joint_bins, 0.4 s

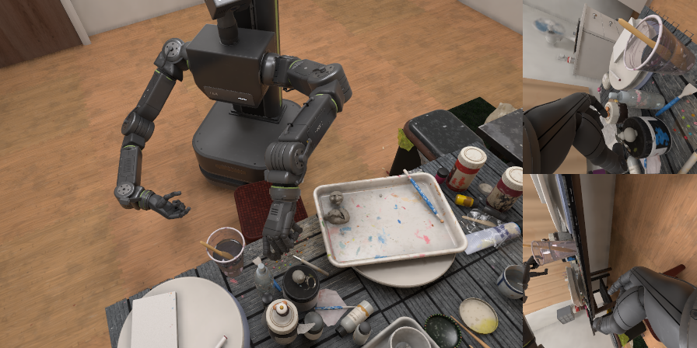R joints 55 20 -55 60 139 -65 57, 567 30 -16, -39 79 47, 39 61 -69, 28, tips 13 12 105, 12 67 105, 5 37 62, -9 34 55, -18 33 50. L joints -53 139 51 59 96 -49 -11, 696 411 153, 21 47 -86, -94 33 -5, 30, tips 13 -10 92, 13 -69 93, 6 -36 62, -9 -34 55, -18 -33 50. Torso joints 163. Camera 1023 529 859, -56 -27 -78, -35 93 -8

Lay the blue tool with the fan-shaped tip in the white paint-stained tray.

128 128 128 128 128 128 128 88 128 128 128 128 128 128 128 128 128 128 128 128 128 128 128 138 114 126 162 132 121 161 34 129 120 128 129 134 128 128 128 128 128 128 128 128 128 128 128
